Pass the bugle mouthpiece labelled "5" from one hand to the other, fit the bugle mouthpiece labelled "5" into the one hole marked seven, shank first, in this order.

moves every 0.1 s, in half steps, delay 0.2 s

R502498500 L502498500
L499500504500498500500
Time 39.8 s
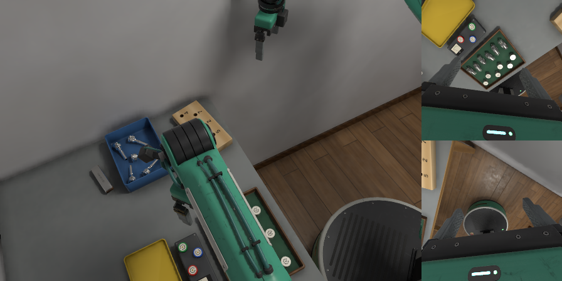C558 R529675442500600500545500589110e619633465 L480670323500600501546500589110e525629243

L497504508500494500500
L489512519502486500500
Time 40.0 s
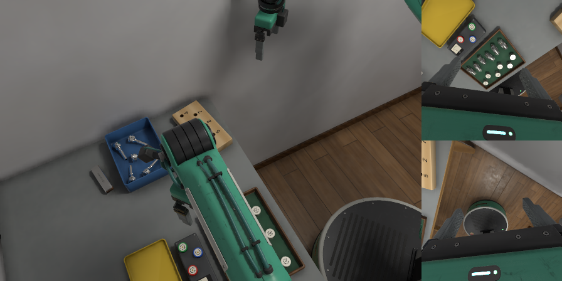C558 R529675442500600500546500589110e619633465 L480670323500600501546500589110e525629243

L479520529504476503500
L472526538504468503500
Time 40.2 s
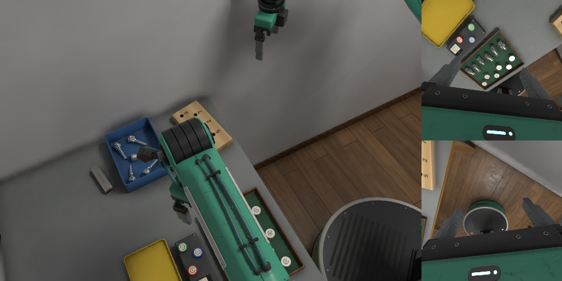C558 R529675442500600500546500589110e619633465 L479671325500600501543499590110e525629244

L467530546504464503500
L464532549504462501500
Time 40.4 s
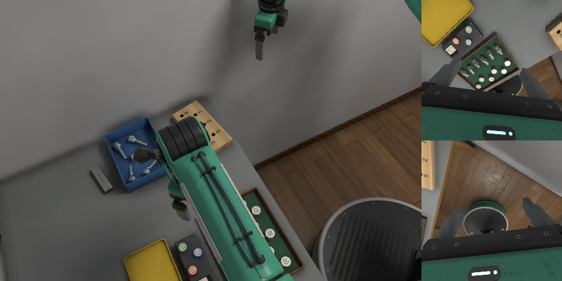C558 R529675442500600500546500589110e619633465 L476674328499600502534498594110e523630246

L462534551506460503485e481506560
L462532549506460503500e485506556
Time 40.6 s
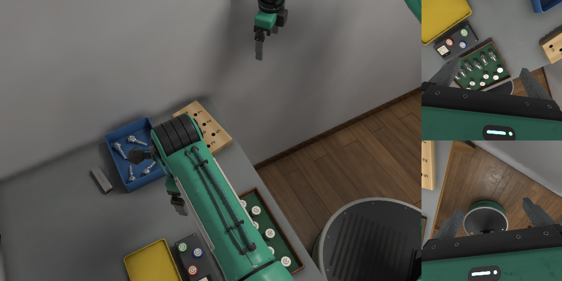C558 R529675442500600500546500589110e619633465 L472677333498600503521497598110e522630251

L464532549506460503471e485510558
L464532549506462503500
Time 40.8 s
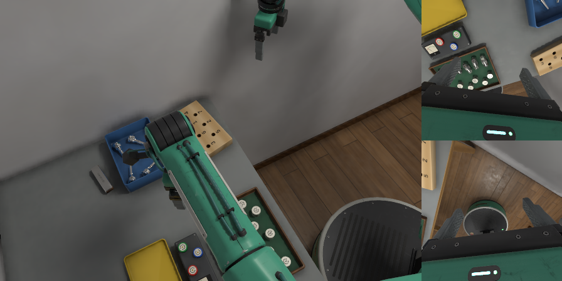C558 R529675442500600500546500589110e619633465 L468681339498600504506496600100e520631256

L462534549506462503485
L462532549504460503500
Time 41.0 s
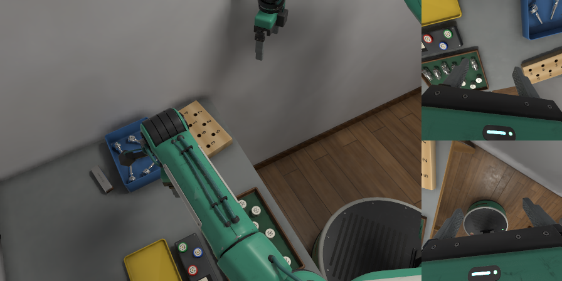C558 R529675442500600500546500589110e619633465 L464684344496600506491494599081e519632262

L462532549504460503485
L462532549506460503500
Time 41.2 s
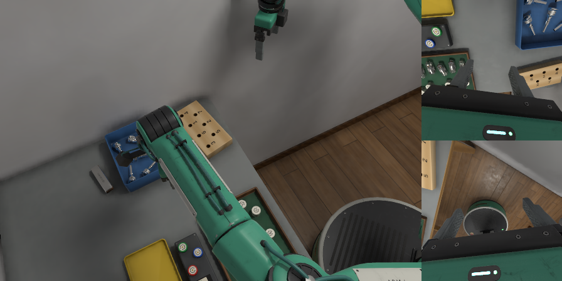C558 R529675442500600500546500589110e619633465 L460688349495600507478492597066e517634268

L465534547506462503486e492524568
L465534547506462503500e493524576
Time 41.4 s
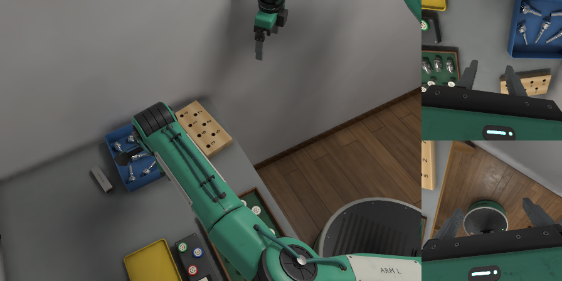C558 R529675442500600500546500589110e619633465 L456692355494600507463491593051e516636275

L464532549504462503485
L463532547506460503500
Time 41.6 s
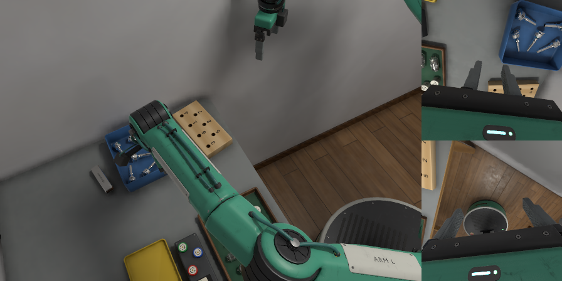C558 R529675442500600500546500589110e619633465 L452696360492599508450489586037e515638281

L462532549506460503500
L465530545504464503500
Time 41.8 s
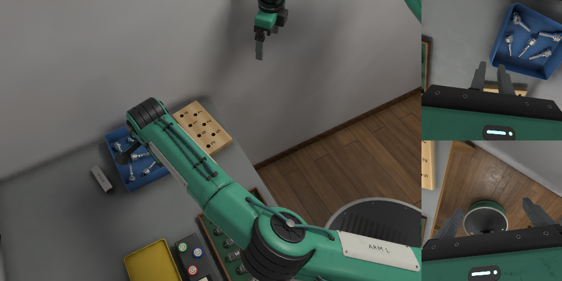C558 R529675442500600500546500589110e619633465 L448699365491599508439488578022e515641288

L469528542504468503500
L477522529504474503500
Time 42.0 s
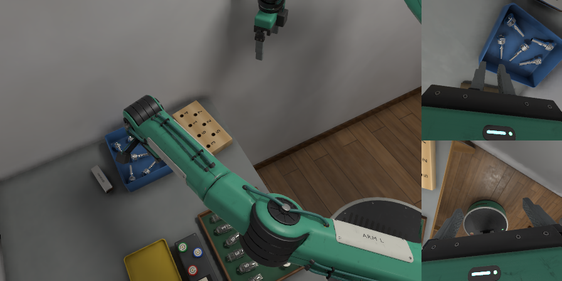C558 R529675442500600500546500589110e619633465 L443703370489599509428486568022e515645296

L485514518502482502500
L495504507502492502500
